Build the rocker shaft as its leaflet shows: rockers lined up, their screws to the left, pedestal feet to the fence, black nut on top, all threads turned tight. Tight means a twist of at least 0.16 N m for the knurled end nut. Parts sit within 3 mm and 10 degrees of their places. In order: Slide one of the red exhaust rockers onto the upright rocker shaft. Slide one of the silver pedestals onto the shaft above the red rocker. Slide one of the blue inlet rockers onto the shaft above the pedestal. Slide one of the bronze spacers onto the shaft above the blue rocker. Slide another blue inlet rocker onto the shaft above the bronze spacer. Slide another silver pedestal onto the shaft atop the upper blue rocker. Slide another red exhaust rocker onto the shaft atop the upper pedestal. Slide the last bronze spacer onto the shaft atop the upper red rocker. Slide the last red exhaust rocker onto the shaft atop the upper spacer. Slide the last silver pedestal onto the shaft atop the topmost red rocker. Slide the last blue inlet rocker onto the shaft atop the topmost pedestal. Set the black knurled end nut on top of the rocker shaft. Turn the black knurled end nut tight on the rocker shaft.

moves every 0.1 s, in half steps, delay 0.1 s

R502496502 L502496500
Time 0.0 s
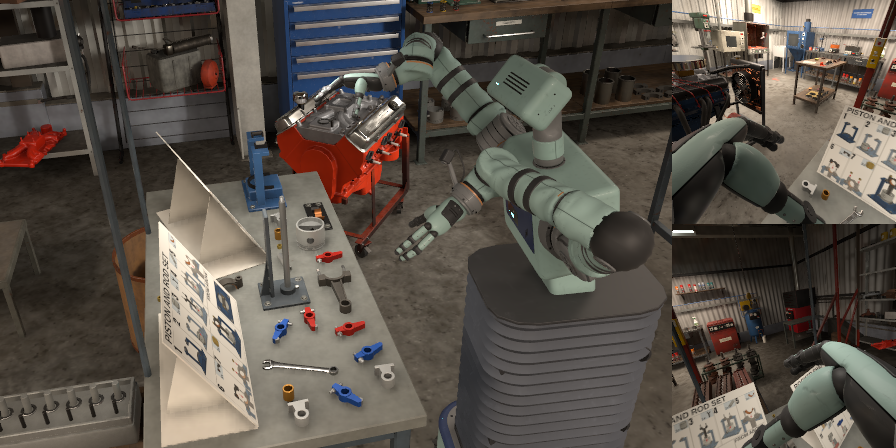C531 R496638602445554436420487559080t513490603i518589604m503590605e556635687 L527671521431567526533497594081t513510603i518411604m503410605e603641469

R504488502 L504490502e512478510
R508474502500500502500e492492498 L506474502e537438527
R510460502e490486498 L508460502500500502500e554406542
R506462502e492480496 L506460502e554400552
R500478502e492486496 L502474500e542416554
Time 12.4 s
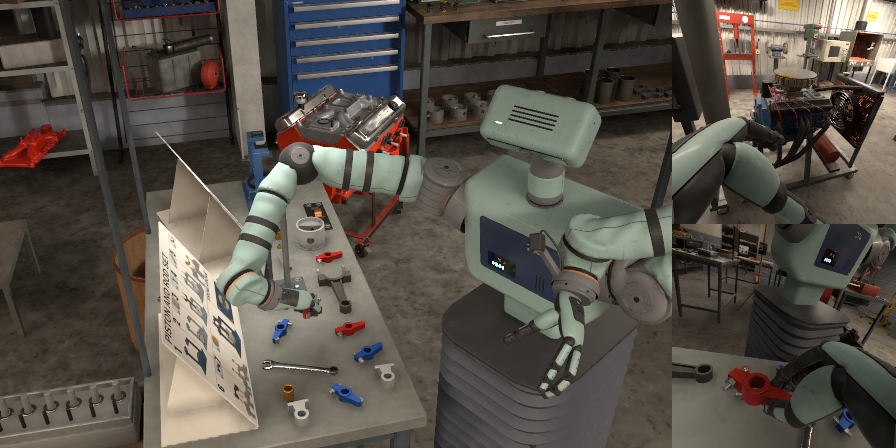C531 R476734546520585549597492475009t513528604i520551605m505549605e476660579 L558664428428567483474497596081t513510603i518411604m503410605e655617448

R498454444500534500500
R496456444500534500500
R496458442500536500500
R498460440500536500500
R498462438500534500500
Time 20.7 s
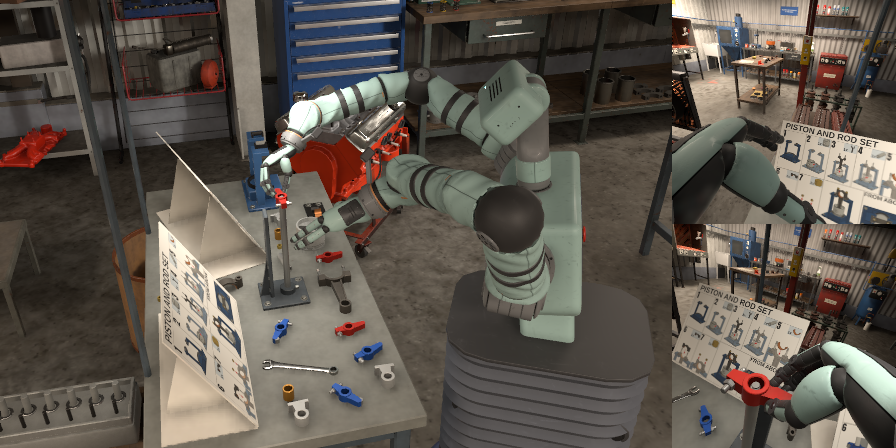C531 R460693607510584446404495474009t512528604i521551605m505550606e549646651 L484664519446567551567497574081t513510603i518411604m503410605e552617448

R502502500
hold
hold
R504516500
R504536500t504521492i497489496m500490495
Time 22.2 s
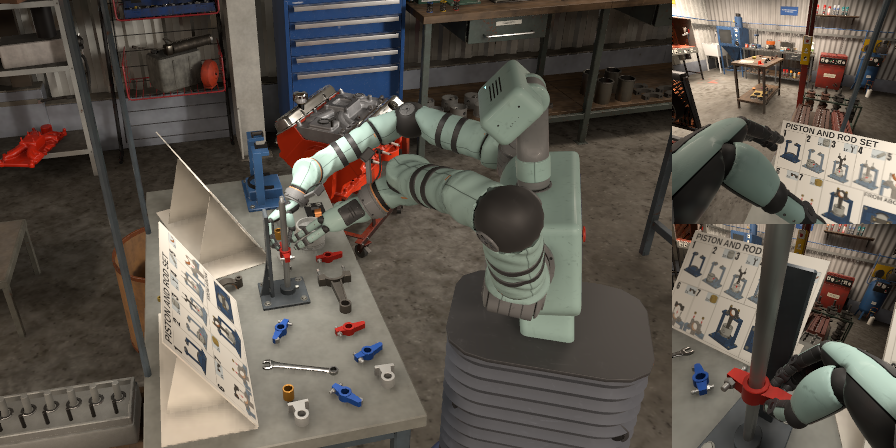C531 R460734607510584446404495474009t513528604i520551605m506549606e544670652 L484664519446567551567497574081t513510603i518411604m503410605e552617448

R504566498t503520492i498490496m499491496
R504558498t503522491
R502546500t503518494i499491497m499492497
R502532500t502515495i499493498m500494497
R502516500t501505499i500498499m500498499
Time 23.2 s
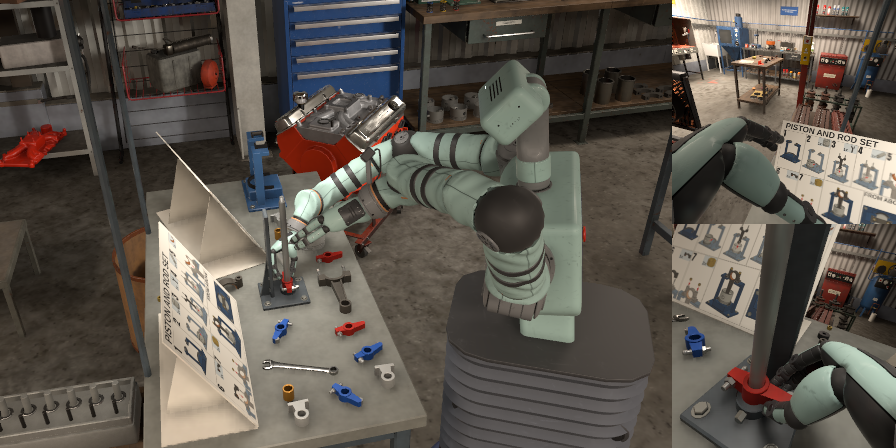C531 R461755607510584446404495474014t513525605i520553605m506551606e542686648 L484664518446567551567497574081t513510603i518411604m503410605e552617448

Rt500495500
Ri500503500
Ri500501500
hold
hold
hold
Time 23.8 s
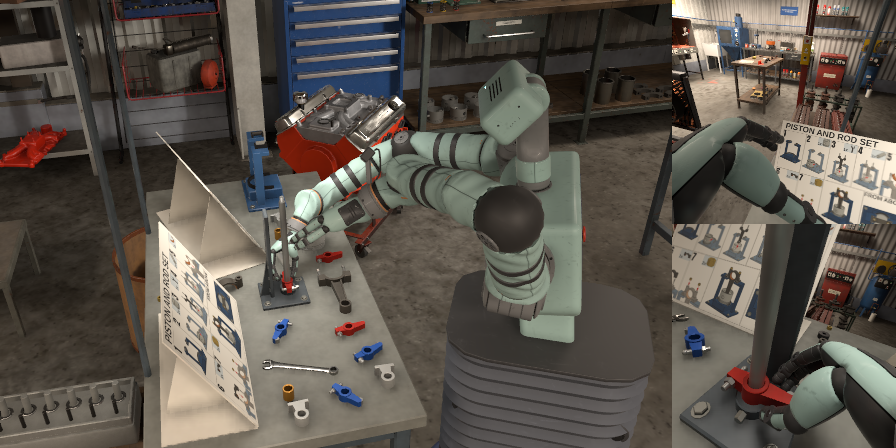C531 R461755607510584446404495474025t513520605i520558605m506558606e542686648 L484664519446567551567497574081t513510603i518411604m504410605e552617448

hold
Li501500500
Lm501500500
Li502500500m502500500
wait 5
R502474506
R503452514500498500500
R513436529502496500500
R526424545502494500500
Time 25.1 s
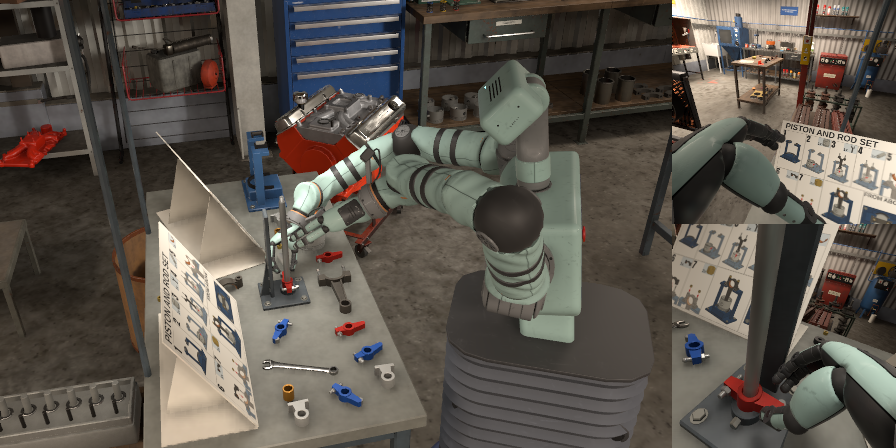C531 R461748610510584447404495473025t513520605i520558605m506558606e543682650 L484664518446567551567497574081t513510603i520411604m505411605e552617448

R538422549502490498500
R550424548502488498500
R558426548502488498500
R562428546502488498500
R564432545502486498500
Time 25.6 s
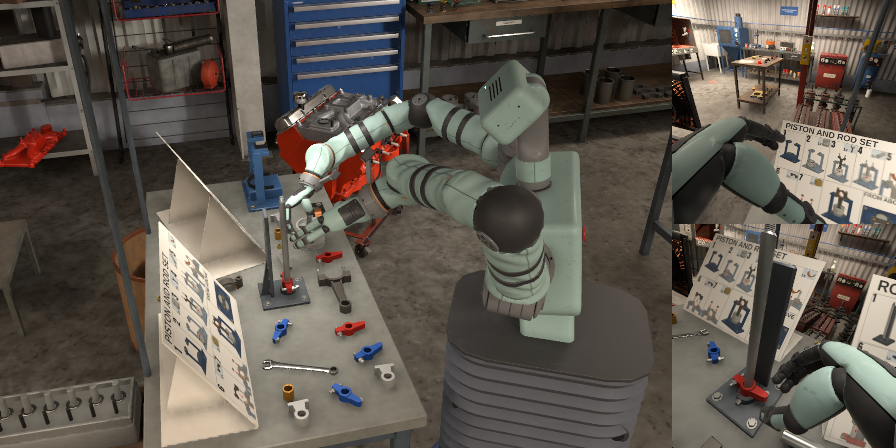C531 R473728623515585450407496465025t513520605i520558605m506558606e553666661 L484664519446567551567497574081t513510603i520411604m505411605e552617448

R566432545502486498500
R566432543502486498500
R566432543502488498500
R566432543502488498500
R564432543502486498500
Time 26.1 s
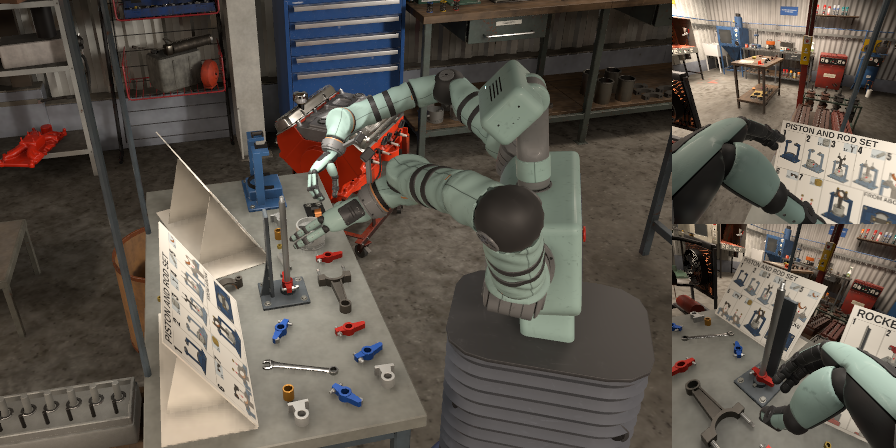C531 R491710636521587454411497454025t513520605i520558605m506558606e570654670 L484664519446567551567497574081t513510603i520411604m505411605e552617448

R564434543504486498500
R566434543504488498500
R566432541502488498500
R564432541502486498500
R560438540502488498500
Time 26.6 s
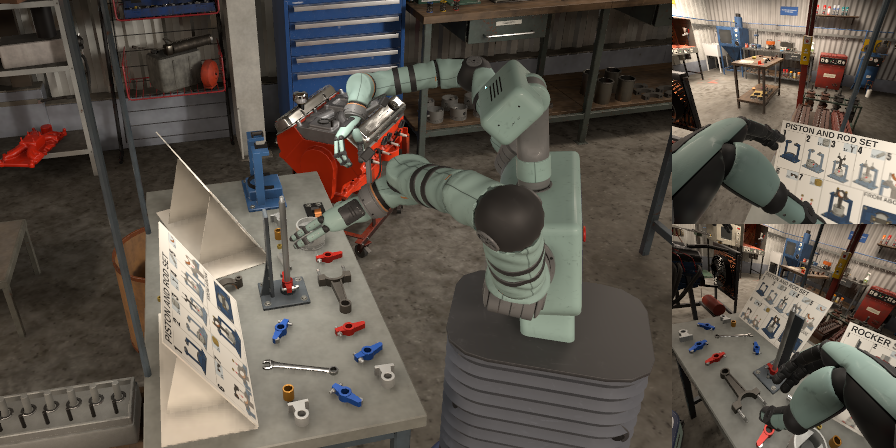C531 R509692648526588460417499445025t513520605i520558605m506558606e586647673 L484664519446567551567497574081t513510603i520411604m505411605e552617448

R551444534502490498500
R541454526502492500500
R531466519502494500500
R516480509500496498500
hold
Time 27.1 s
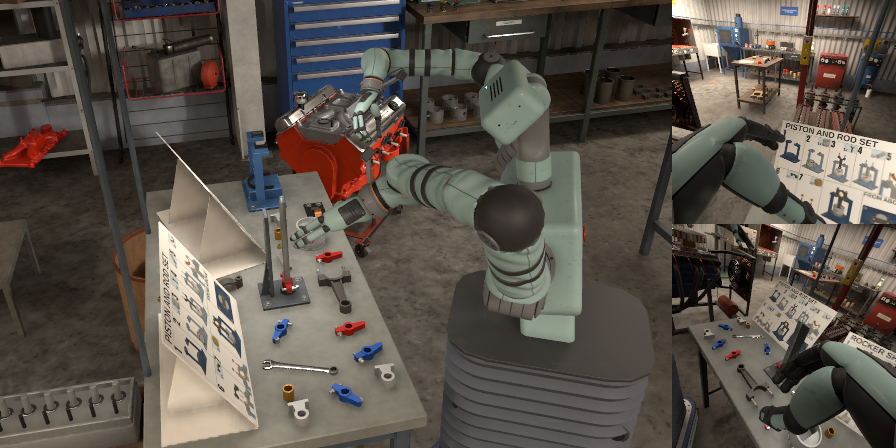C531 R520681657528589463421500439025t513520605i520558605m506558606e595645674 L484664519446567551567497574081t513510603i520411604m505411605e552617448

R502498498
hold
hold
hold
R502496496
hold
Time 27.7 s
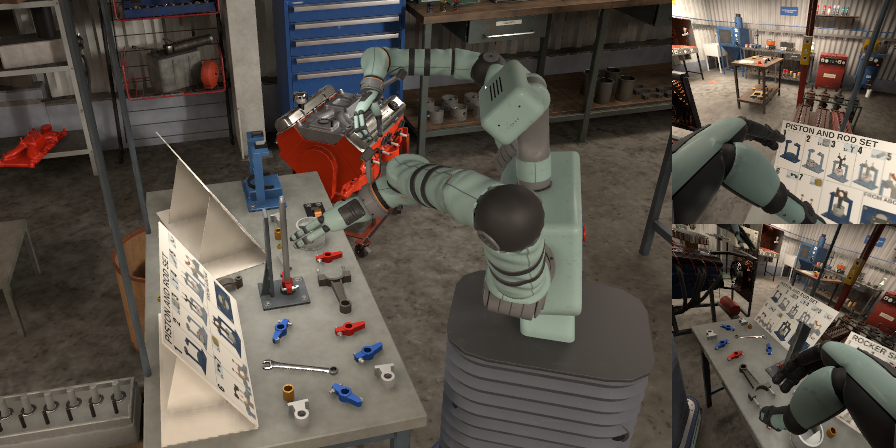C531 R520681657529588463421500438025t513520605i520558605m506558606e595645674 L484664519446567551567497574081t513510603i520411604m505411605e552617448

R502496496
hold
R502496498
hold
L500496494502498500500
L487494478512488496500
L468494449530472489500
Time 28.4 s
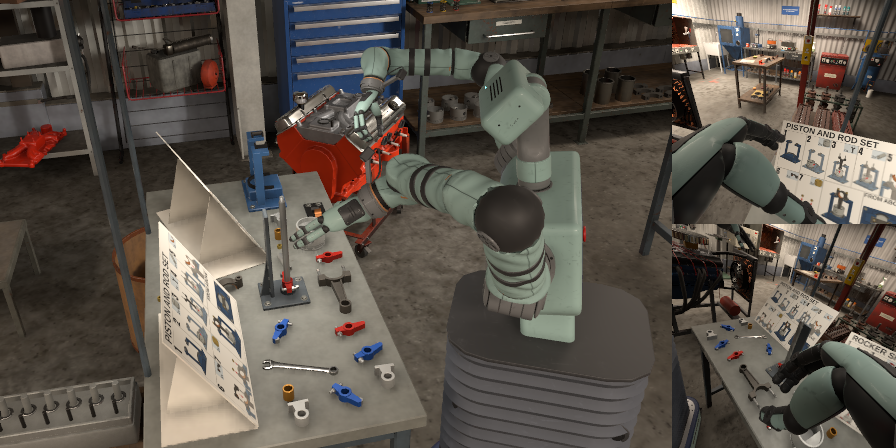C531 R520680657529588463421500438025t513520605i520558605m506558606e595645674 L483663518446566552566495575081t513510603i520411604m505411605e552617448

L451500416547454480500
L437518384563436467500e480562441
L432550363576422455500e475580437
L438592358582412443500e465602435
L453636374583410431500e456622446
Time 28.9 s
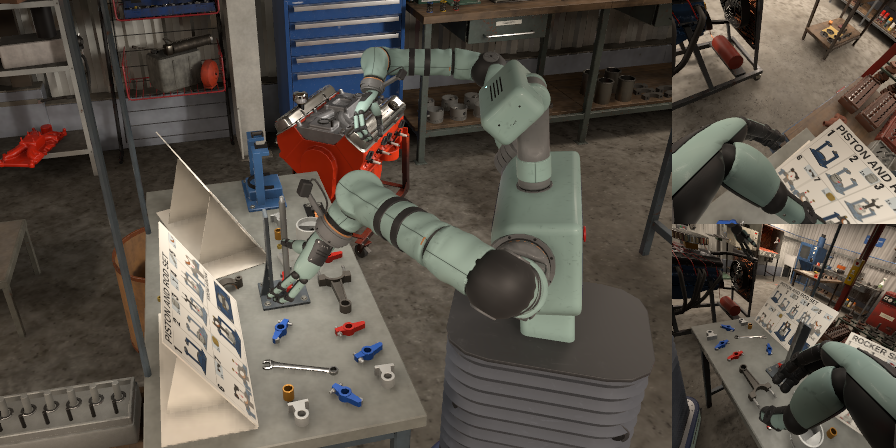C531 R520680656529588463421500438025t513520605i520558605m506558606e595645674 L467671490435555552508436577081t513510603i520411604m505411605e547633433

L474676403579412419500e450634460
L500700444570420409500e449640478
L522702489558432404500e442642498
L537686529546444406500e443636518
L546656552533458415500e447618532
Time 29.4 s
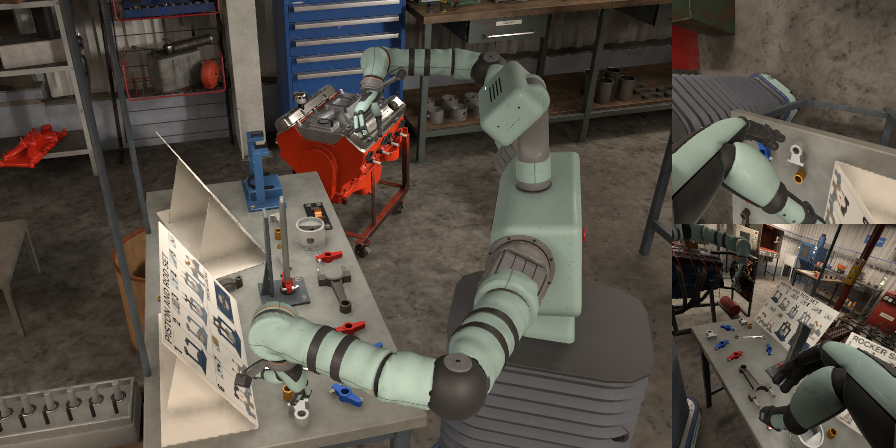C531 R520680656529588463421500438025t513520605i520558605m506558606e595645674 L465723474452573548416446498081t513510603i520411604m505411605e534670424

L548622556521472429500e461594536
L542588552514482445500e467570535
L530552537509490464500
L517522517503496482500
hold
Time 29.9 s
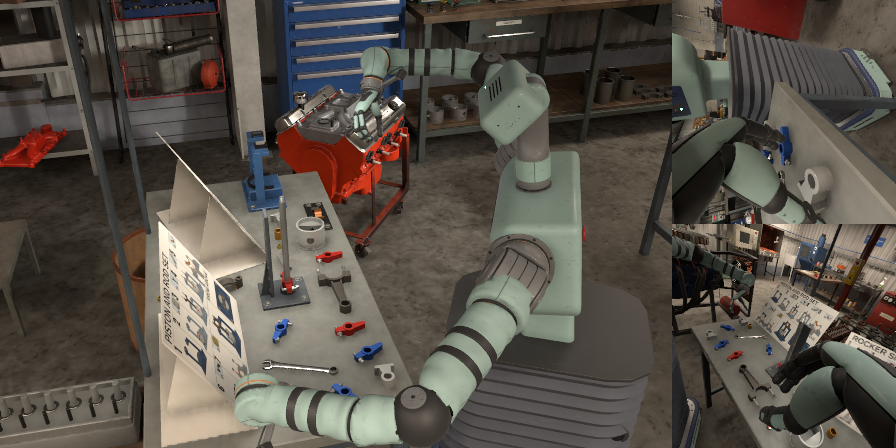C531 R520680656529588463421500438025t513520605i520558605m506558606e596645674 L476750487484582555404500473081t513510603i520411604m505411605e524693432

hold
L502496500
hold
L500500504t500496501i500508501m500505500
L498504512t500490501i500513501m500511500
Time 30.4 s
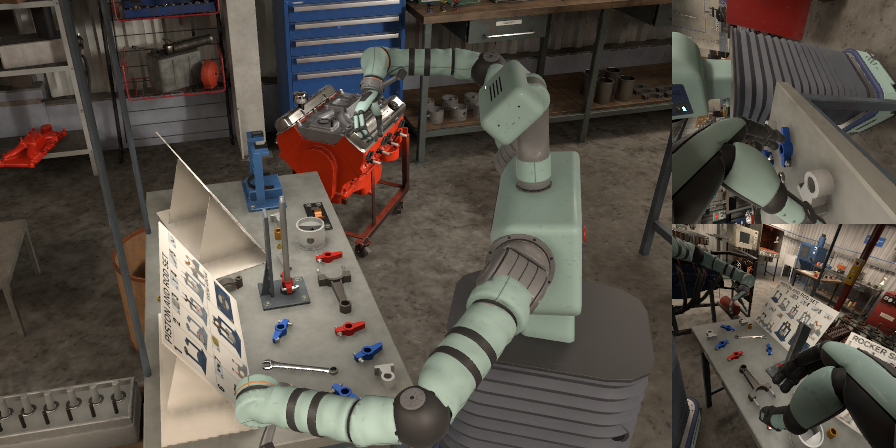C531 R520680656529588463421500438025t513520605i520558605m506558606e595645674 L476750488485583554404500473081t513510603i520411604m505411605e524694433

L497510522t500489501i500514501m500512500
L495516532t500487500i500511500m500512500
L495522532500502500500t500489500i500505500m500512500
L499528524t500494500i500504500m500505500
L498528512t500494500i500504500m500505500
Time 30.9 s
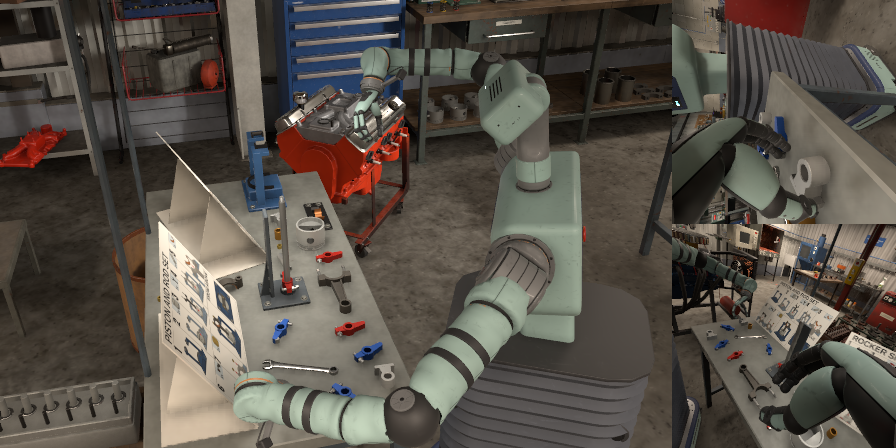C531 R520680656529588463421500438025t513520605i520558605m506558606e595645674 L474755495486583555403500474054t513494604i520428606m505428605e521698437

L500522504500500502500t500495500i500502500m500501500
L504514500t501483498i500507499m500508498
Lt500499500i500501500m500501500
Lm500501500
hold
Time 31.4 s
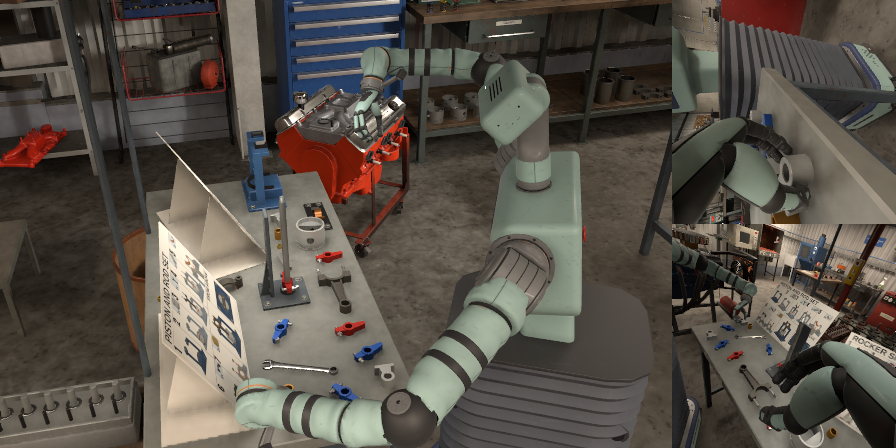C531 R520680656529588463421500438025t513520605i520558605m506558606e596645674 L474760496485582555403500474039t513484604i520433605m505433605e520702439

L500498500
Lt500501500
hold
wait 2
L504494500
hold
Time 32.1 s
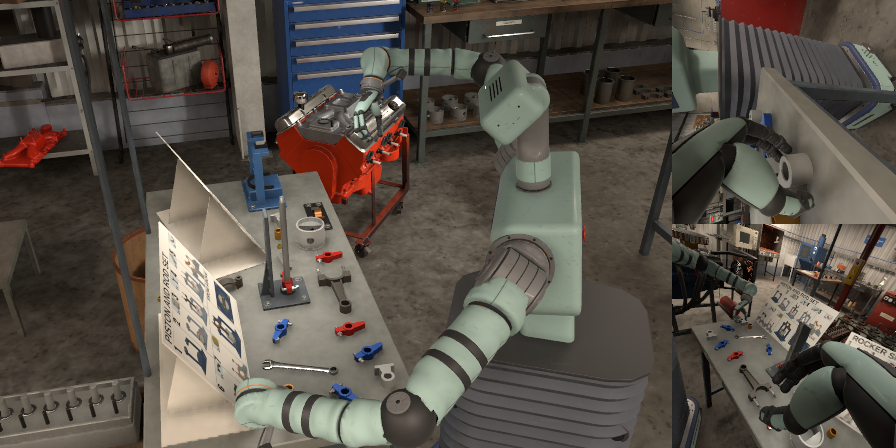C531 R520680656529588463421500438025t513520605i520558605m506558606e595645674 L474760496485583555403500474045t513489605i520432606m505432605e520702439

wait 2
L502498498
Lt500497500i500503500m500502500
Lt500495500i500505500m500505500
hold
Lt500495500i500505500m500505500
Lt500496500i500505500m500505500
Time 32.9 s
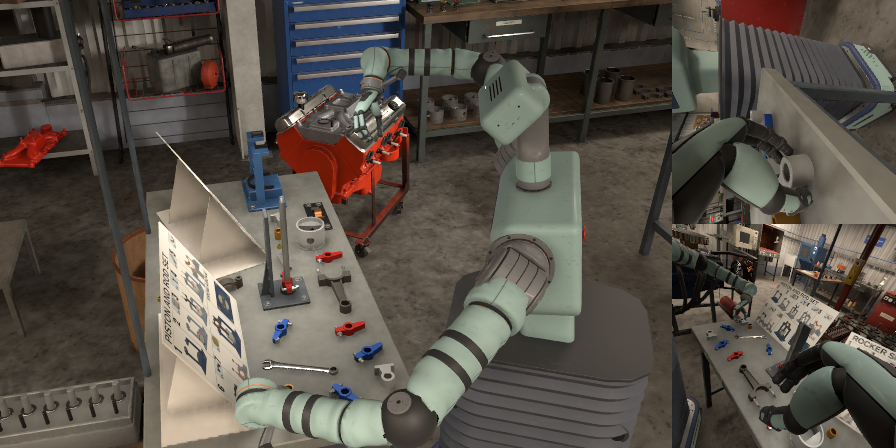C531 R520680656529588463421500438025t513520605i520558605m506558606e595645674 L474760496485583555403500474038t513486605i520436606m505436605e520701439

Lt500496500i500506500
Lt500496500i500506500m500505500
Lt500496500i500506500m500504500
Lt499500500i500502500m500504500
Lm500505500
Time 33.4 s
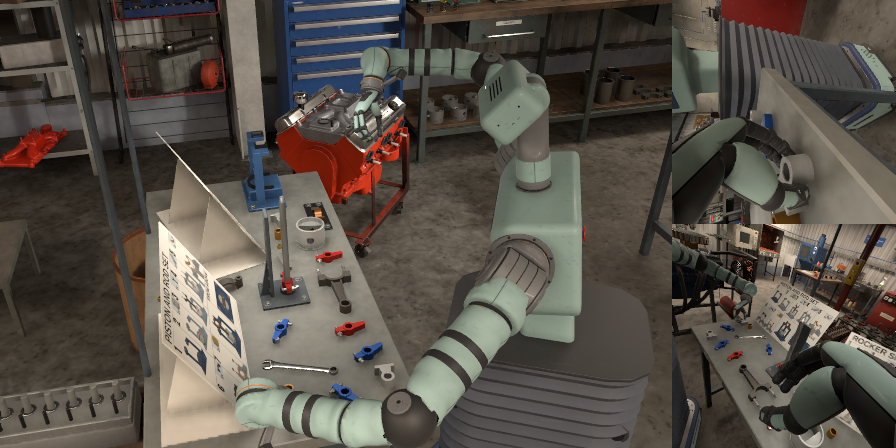C531 R520680656529588463421500438025t513520605i520558605m506558606e595645674 L474760496485583555403500474027t513481605i520442606m505442605e520701439

Li500500499
Lm500505500
Lt501495499i500503499m500501499
Lt501489498i499506499m500502499
L502496500t501487497i499507499m500503498
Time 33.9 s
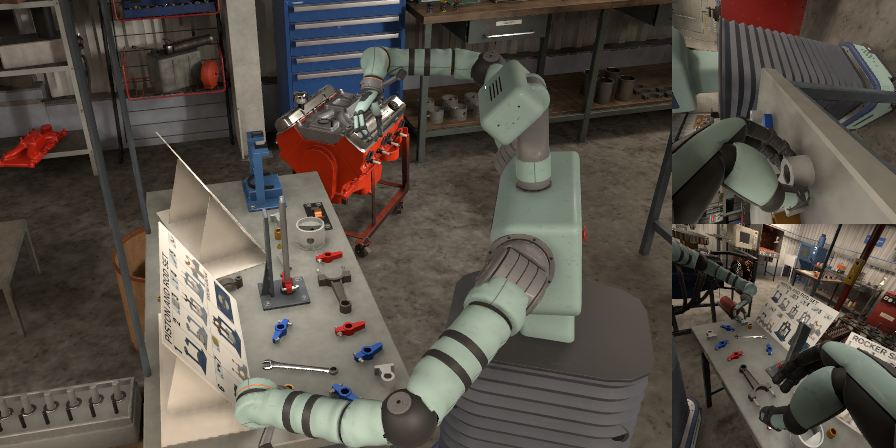C531 R520680656529588463421500438025t513520605i520558605m506558606e595645674 L474760496485583555403500474025t512482605i520443605m505447605e520701439

L502482500t501487497m500505498
L502466498t501487497i499507498
L504454500i499508498
L504448500
L502456500t501486497i499509498m499506498
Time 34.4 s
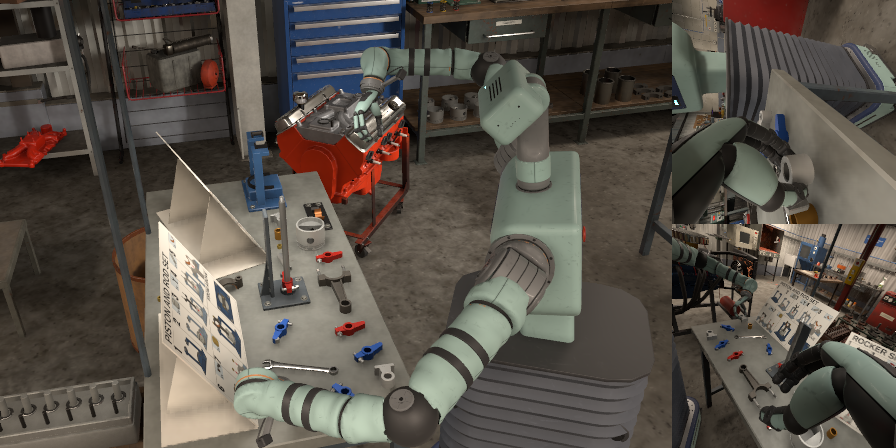C531 R520680656529588463421500438025t513520605i520558605m506558606e596645674 L475753496485583554403500474023t512480604i520444605m506447605e520698437

L502468500t501484496m499507497
L502480500t502482495i499510497
Li499510497
Li498512497m500507498
hold
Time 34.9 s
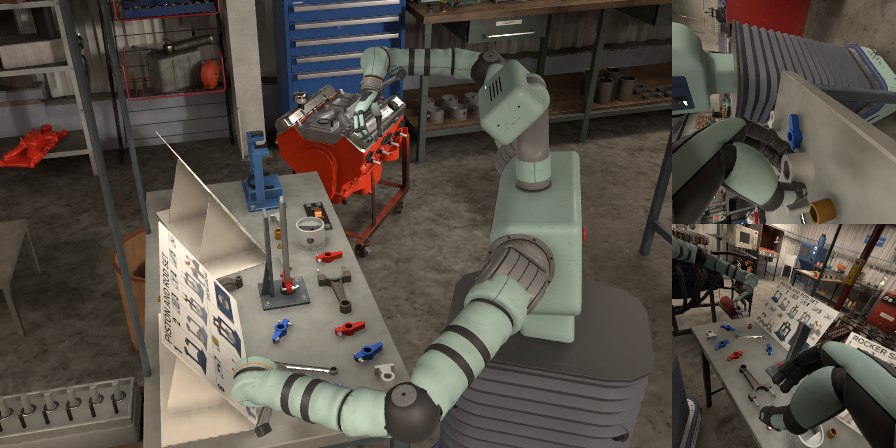C531 R520680656529588463421500438025t513520605i520558605m506558606e595645674 L474747496485583554403500474020t512479604i520444605m505448604e521695436

L502494502
L501484516500494500500
L497470534500488500500
L496456554500482500500
L495446568500476500500
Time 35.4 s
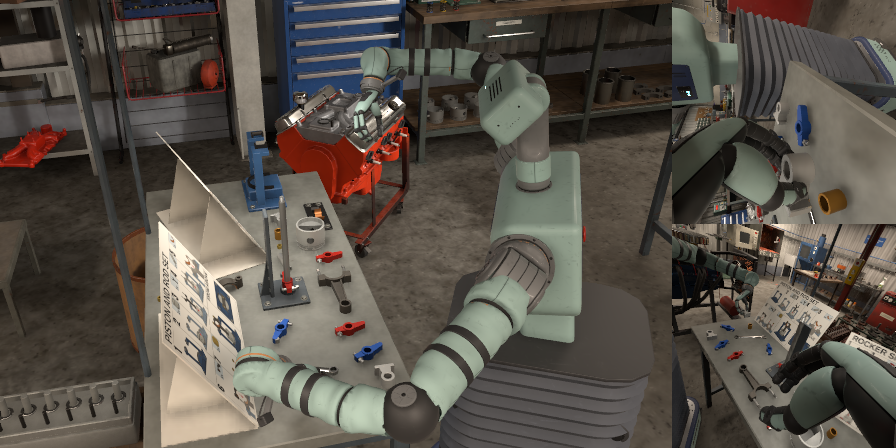C531 R520680656529588463421500438025t513520605i520558605m506558606e596645674 L474743501482583553405500468020t512479604i520444606m505449605e520695436

L493440574502474500500
L493438576502474500500
L493438578500474502500
L493438578502474502500
L493436578502472500500
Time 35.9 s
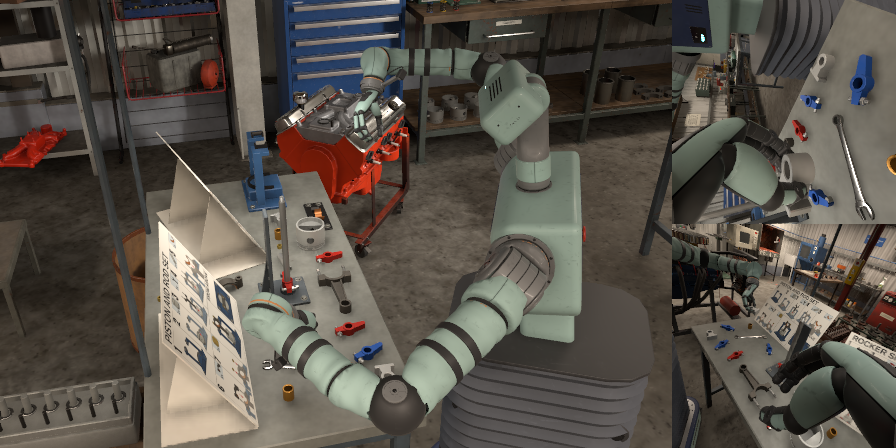C531 R520680656529588463421500438025t513520605i520558605m506558606e595645674 L471727522469583547416499446020t512479604i520444606m505449605e516696440

L493436576502472500500e466506543
L493438576502474500500
L493438578502474500500
L493436578502474502500
L493438578500472502500
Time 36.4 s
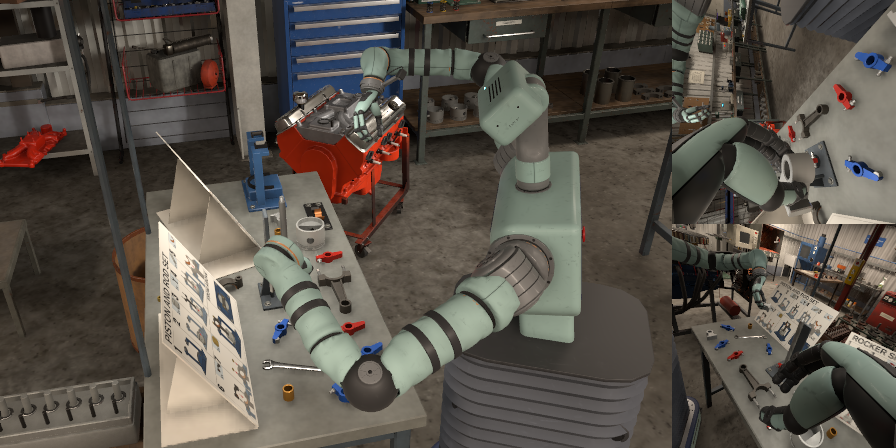C531 R520680656529588463421500438025t513520605i520558605m506558606e596645674 L468711544459583538433500426020t512479604i520444606m505449605e506696452

L491438578500472502500
L491436578502474502500
L493436576502474502500
L493438576502474502500
L493444570502476500500
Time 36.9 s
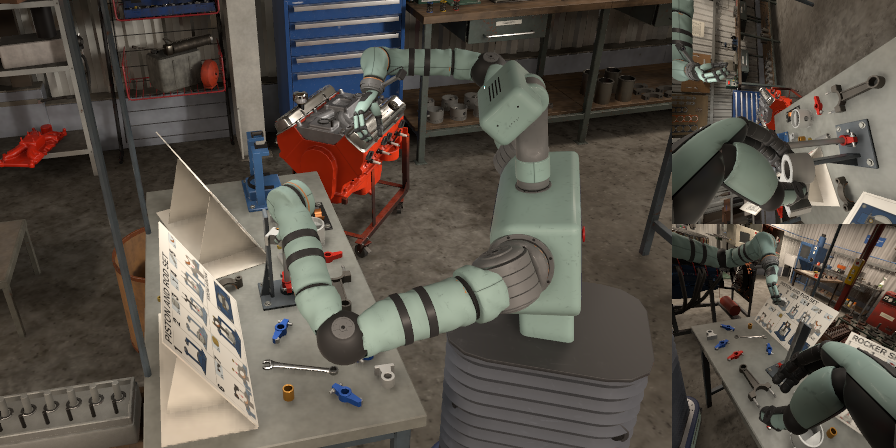C531 R520680657529588463421500438025t513520605i520558605m506558606e596645674 L465694565450583526454500411020t512479604i520444606m505449605e496687470

L494450560500478500500
L496460546500482502500
L495468532500488502500
L499482514500494502500
L502492502502498502500
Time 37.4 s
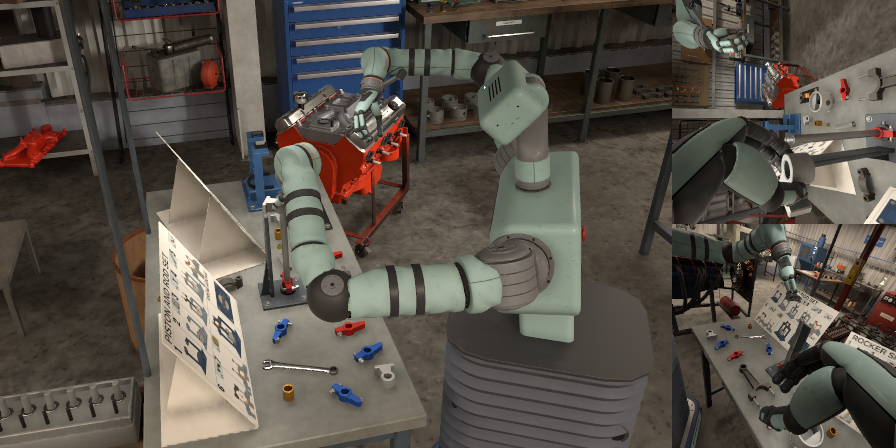C531 R520680657529588463421500438025t513520605i520558605m506558606e596645674 L463683579447583517469499405020t512479604i520444606m505449605e492678486

hold
Lt501484496i499512496m500505498
hold
hold
hold
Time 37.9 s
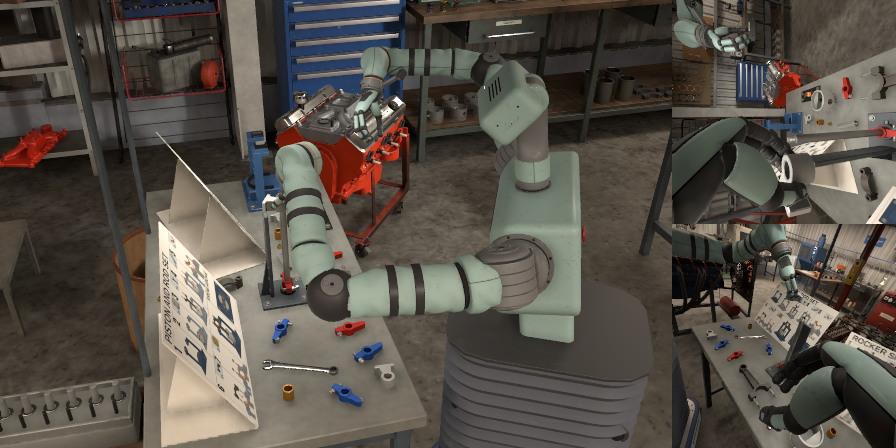C531 R520680657529588463421500438025t513520605i520558605m506558606e596645674 L463683579446582517469500405020t512479604i520445606m505449605e492677487

L502498496
hold
hold
L502496496
hold
B500498501
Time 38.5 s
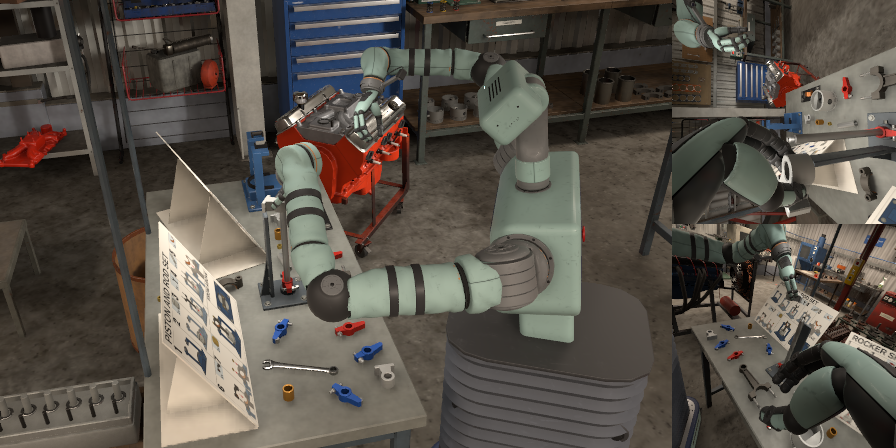C531 R520680657529588463421500438025t513520605i520558605m506558606e596645674 L463684579446582517469500405020t511479604i521445605m505449605e492678486

Lt503483495m500505497 B500491506
B501481514
B502472521
B502463527
B503455532
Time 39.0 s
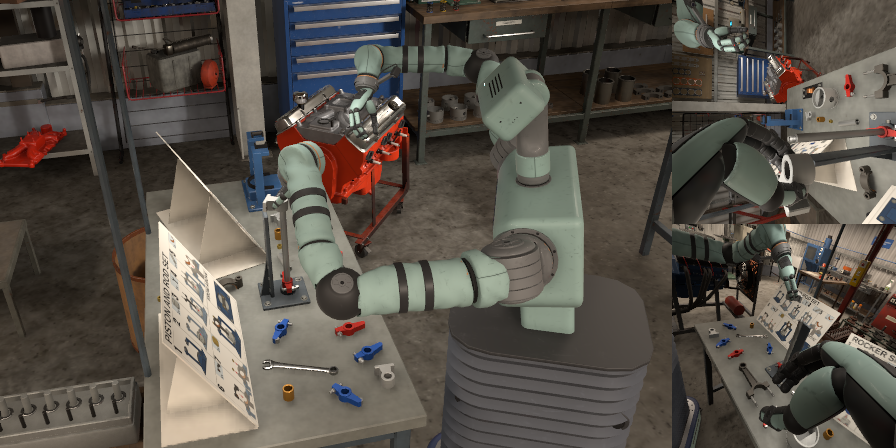C531 R517680661531588465424500434025t513520605i520558605m506558606e592645681 L463683581445582515474500403020t511479604i521445605m506449604e496678490

B504449537
B504443542
Lt504483496i498512496m499505498 B505438545
B505435548
B505434549
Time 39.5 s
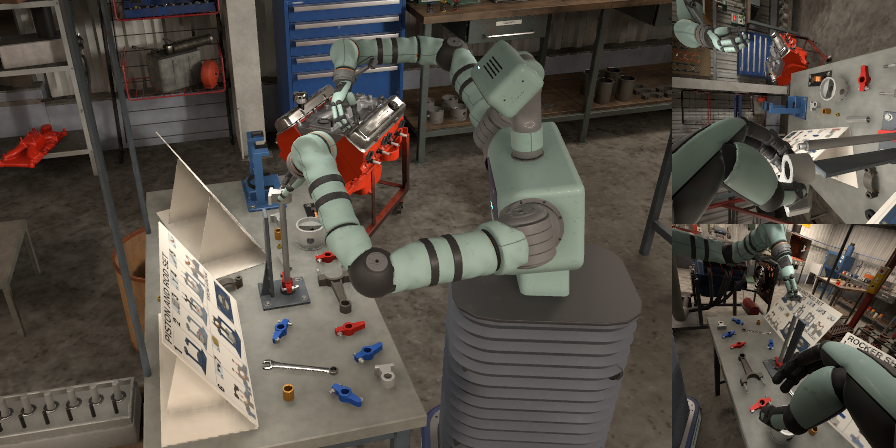C531 R505680677536588470436500423025t513520605i520558605m506558606e577645707 L465683589444582506489500401020t512479604i521445605m505449604e511678503

B505435548
B506435547
B505438545
B504443542
B504449538
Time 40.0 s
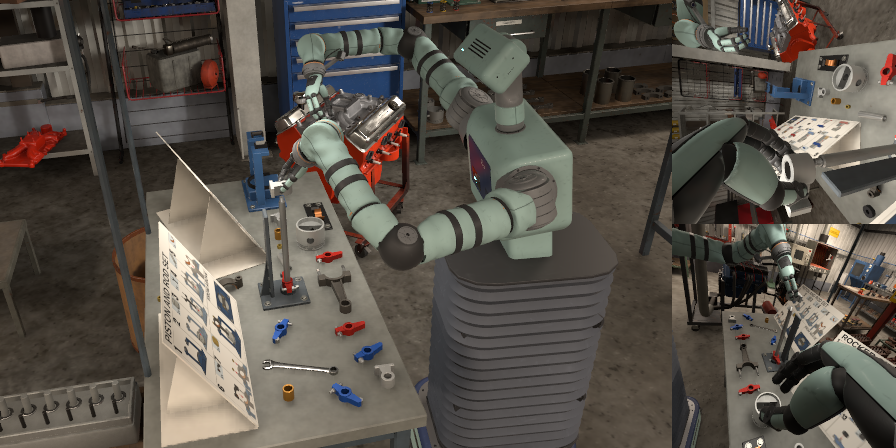C531 R488681693541588477451500413025t513520605i520558605m506558606e553645735 L464684599444582495508500400020t513479605i521445605m505449604e526678522

B503455533
B502463527
B502472520
B501482513
B500491507
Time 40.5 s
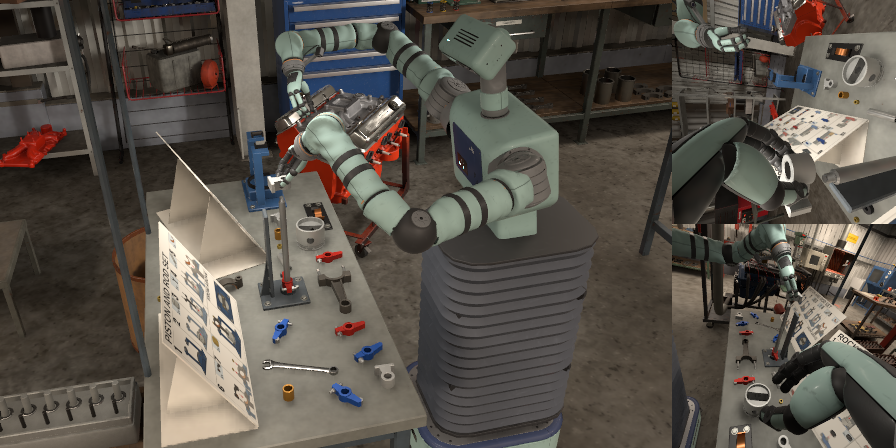C531 R476681700543588481460500408025t513520605i520558605m506558606e536645750 L463683605444582489518500402020t513479605i521445605m505449604e534678536

hold
hold
hold
hold
hold
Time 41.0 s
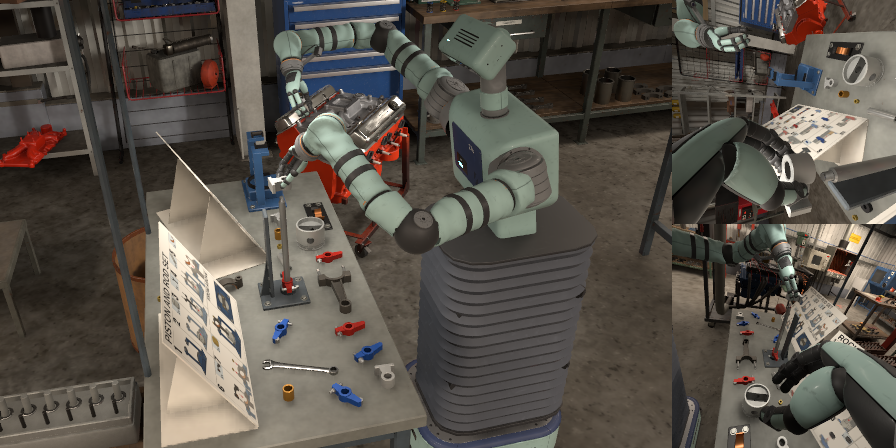C531 R476680699543588482461500408025t513520605i520558605m506558606e534645752 L463683604444582489519500402020t513479605i521445605m505449604e534678537

L502498498500502500500t502483495i498513495m500504499
L502502490502506500500
L501504486504506502500
L500504488504506502500
L500504490502508500500
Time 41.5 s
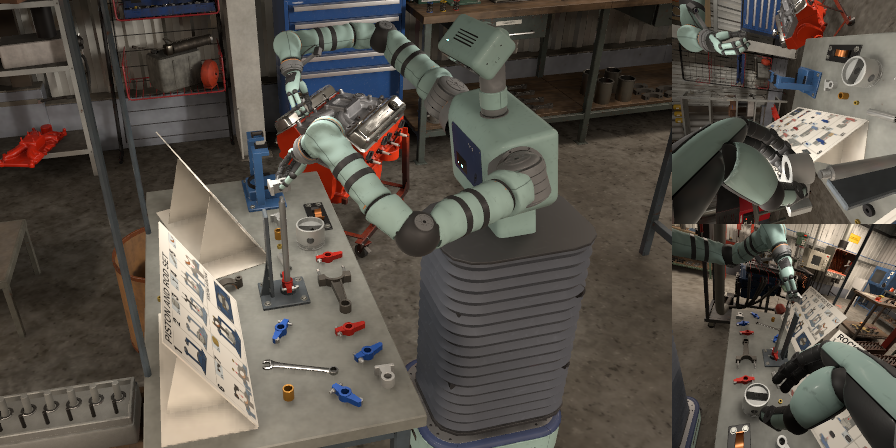C531 R476680700543588482461500408025t513520605i520558605m506558606e534645752 L463685603444582493515502401020t512479604i521445605m505449605e535679537

L500504492502508500500
L500504494
L502506496502502500500
L504508498
L504508498
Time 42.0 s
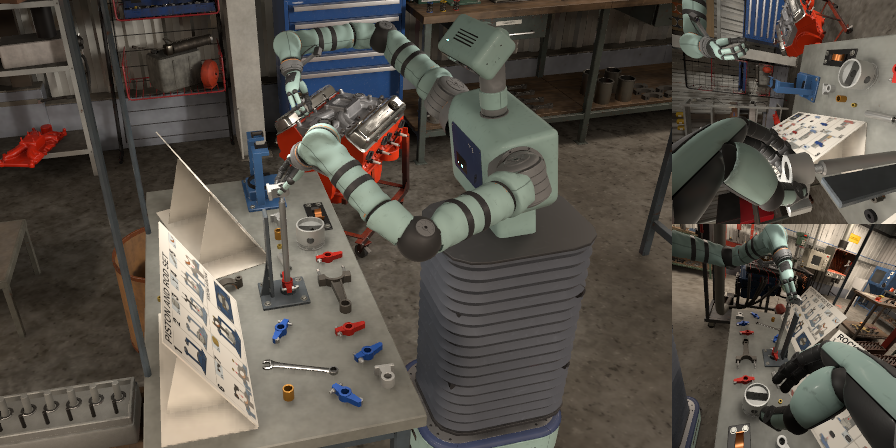C531 R476680700543588482461500408025t513520605i520558605m506558606e534645752 L462687601444583497511503401020t512479604i521445605m505449605e536681536

L504508498
L504508500
L504508500
L504508498t505483496i497513496
L504508498
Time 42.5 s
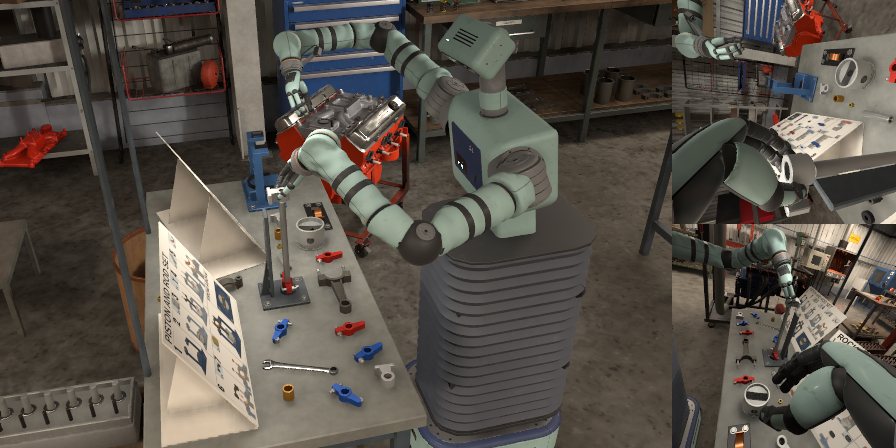C531 R476680700544588482461500408025t513520605i520558605m506558606e534645752 L462690602444583497511503401020t511479604i521445605m505449605e536683535

L504506498
R504496498 L504508498
L502510500
L504510500
L504492498
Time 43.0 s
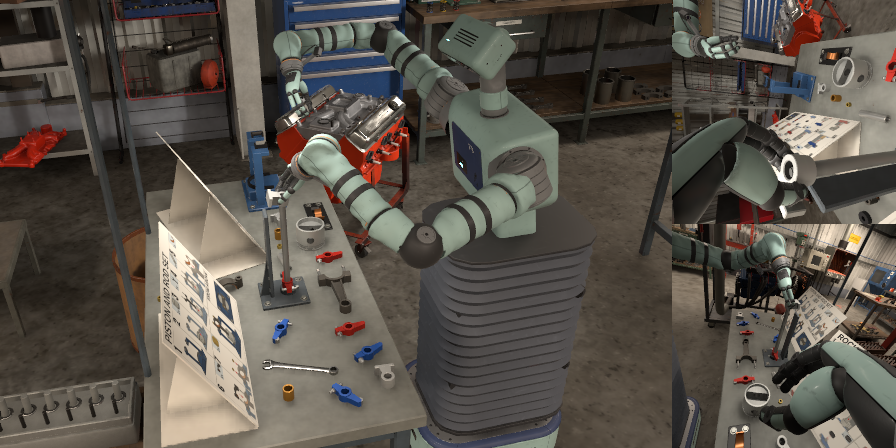C531 R476680700543588482461500408025t513520605i520558605m506558606e534645752 L462693602443582497511503401020t512480605i519445605m505450605e537685535

hold
hold
hold
hold
hold
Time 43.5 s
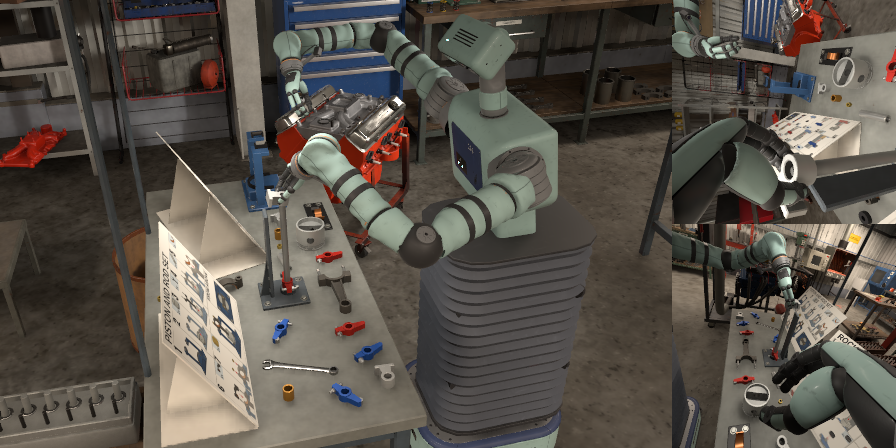C531 R476680700543588482461500408025t513520605i520558605m506558606e534645752 L462692601444583497511503401020t512480605i519445605m505450605e537685535

L504488500
L506478500
L506472500
L504470498t502482495m500503499
L502474498
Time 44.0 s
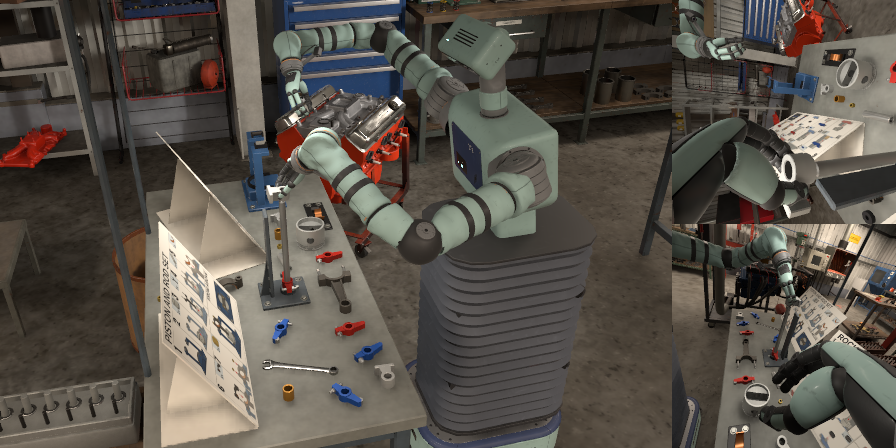C531 R476680700543588482461500408025t513520605i520558605m506558606e534645752 L462688602444583497511503401020t513480605i520445605m505450605e536683535

L502478498
L504480498
L506482496
L506486496
hold
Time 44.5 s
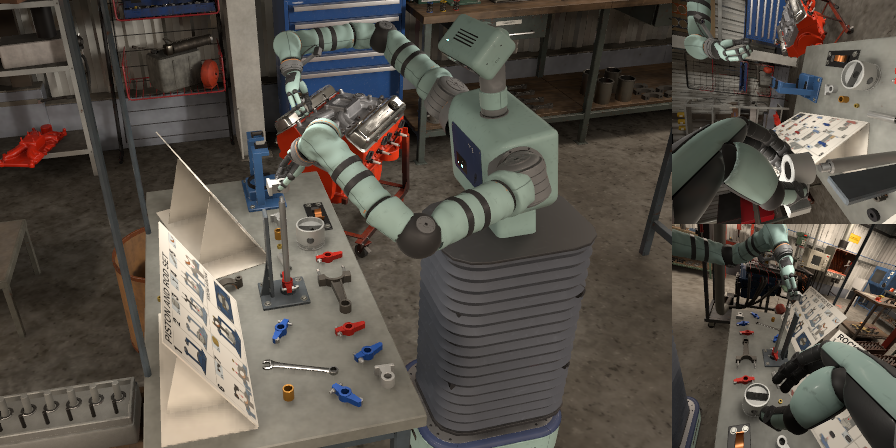C531 R476680700544588482461500408025t513520605i520558605m506558606e534645752 L463683601444583497511503401020t513479605i520445605m505449605e536680536

hold
hold
L502500498
L502504498498500496500
L502506498498502494500
L502506498498504494500
